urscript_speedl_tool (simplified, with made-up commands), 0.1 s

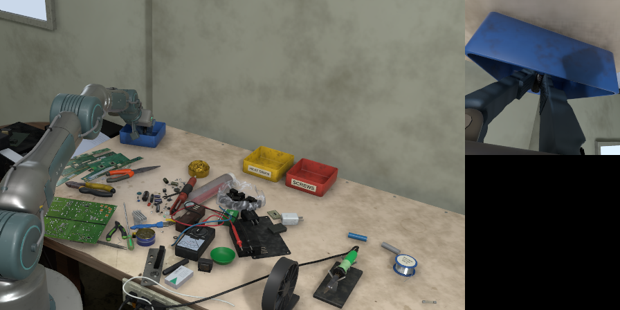R -265 822 1786, 13 70 70, -98 -1 18, 14. Camera 1590, 3 45 89, 100 -6 0

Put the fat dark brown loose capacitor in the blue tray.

speedl(in_tool([0.002, -0.007, 0.008, 0.00, 0.00, 0.00]), a=5)
rq_move(186)
